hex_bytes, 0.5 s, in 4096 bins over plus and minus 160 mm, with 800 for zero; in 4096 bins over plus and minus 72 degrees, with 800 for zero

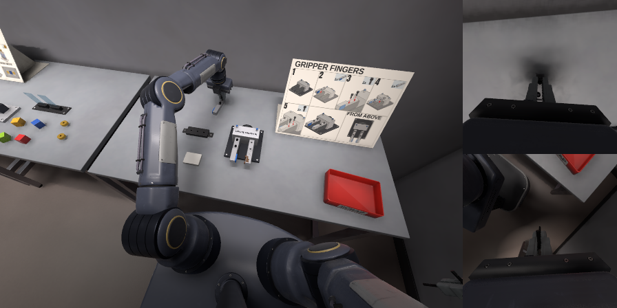R 442 446 -43, 1 100 0, 89 0 45, 4. L -45 608 713, 8 97 23, 93 1 -37, 9. Base. Head 13 58. Camera 644, 0 85 52, 100 0 0

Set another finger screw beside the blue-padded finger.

800800800800800800FFF7ED7FE850800800800D22800800800800800
